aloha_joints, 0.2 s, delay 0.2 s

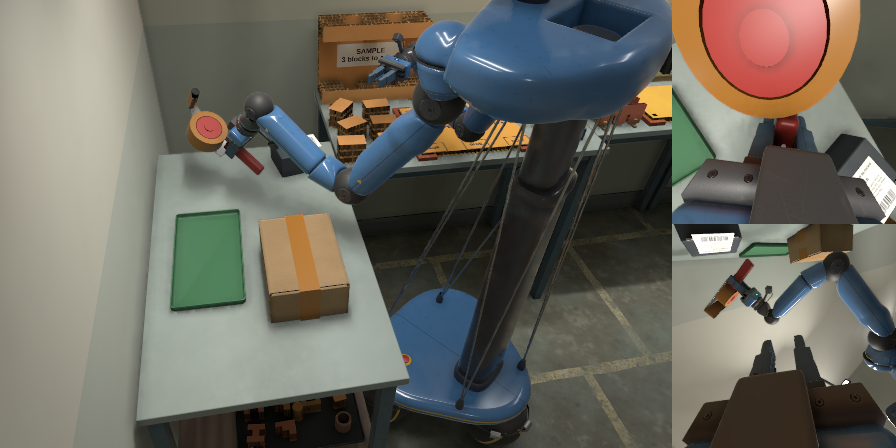R joints 14 18 102 96 -107 120, 495 -101 258, -6 100 -7, -100 -6 0, 28. L joints 15 26 99 6 -93 1, 659 341 132, 54 3 -84, 20 -97 10, 26. Torso joints 634. Base. Camera -464 1155 1048, 49 -56 -66, -73 -68 3
[0.254, 0.454, 1.727, 0.107, -1.619, 0.016, 0.28, 0.246, 0.320, 1.776, 1.672, -1.873, 2.102, 0.30, 0.634, 0.000, 0.000, 0.000]

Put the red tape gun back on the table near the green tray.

[0.232, 0.538, 1.582, 0.069, -1.691, 0.288, 0.00, 0.247, 0.319, 1.778, 1.673, -1.873, 2.103, 0.30, 0.635, 0.000, 0.000, 0.000]
